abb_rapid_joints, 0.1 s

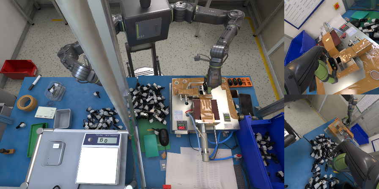R joints 82 63 -54 95 117 -94 -48, 431 -283 237, 3 0 -100, 7 100 0, 6, tips 15 32 124, 15 62 125, 6 44 74, -10 40 66, -21 38 59. L joints 99 59 -91 106 75 -66 37, 527 238 163, -2 2 -100, -97 25 2, 32, tips 16 -14 110, 16 -76 107, 7 -45 64, -10 -43 57, -22 -41 52. Torso joints 445. Base. Camera 862 -201 1014, -41 7 -91, 23 97 -3
T_ROB_R: MoveAbsJ [81.8,63.5,-53.9,94.8,117.4,-94.3,-48.2], vmax, fine, tool0;
T_ROB_R: g_MoveTo 5.7;
T_ROB_R: Set_thumb [14.8,31.9,124.2];
T_ROB_R: Set_index [15.4,61.5,125.4];
T_ROB_R: Set_middle [6.4,43.7,74.1];
T_ROB_R: Set_ring [-9.8,40.4,65.6];
T_ROB_R: Set_little [-21.4,38.5,59.2];
T_ROB_L: MoveAbsJ [99.2,58.6,-91.0,106.2,75.3,-65.9,37.1], vmax, fine, tool0;
T_ROB_L: g_MoveTo 31.6;
T_ROB_L: Set_thumb [16.1,-14.0,109.8];
T_ROB_L: Set_index [16.3,-76.1,107.1];
T_ROB_L: Set_middle [6.6,-45.2,63.8];
T_ROB_L: Set_ring [-9.9,-42.9,56.7];
T_ROB_L: Set_little [-22.0,-41.4,51.5];
Set_torso [445.0];
Set_base [0.0,0.0,0.0];

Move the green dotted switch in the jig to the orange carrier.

T_ROB_R: MoveAbsJ [81.8,63.5,-53.9,94.9,117.4,-94.2,-48.2], vmax, fine, tool0;
T_ROB_R: g_MoveTo 5.5;
T_ROB_R: Set_thumb [14.7,32.1,124.2];
T_ROB_R: Set_index [15.2,61.5,125.4];
T_ROB_R: Set_middle [6.3,43.6,74.0];
T_ROB_R: Set_ring [-9.9,40.5,65.4];
T_ROB_R: Set_little [-20.9,38.7,58.7];
T_ROB_L: MoveAbsJ [100.6,63.8,-93.0,104.6,79.1,-63.9,29.8], vmax, fine, tool0;
T_ROB_L: g_MoveTo 16.6;
T_ROB_L: Set_thumb [15.9,-21.4,108.0];
T_ROB_L: Set_index [17.3,-68.6,104.6];
T_ROB_L: Set_middle [6.6,-45.2,62.8];
T_ROB_L: Set_ring [-9.9,-43.0,56.1];
T_ROB_L: Set_little [-22.0,-42.4,50.5];
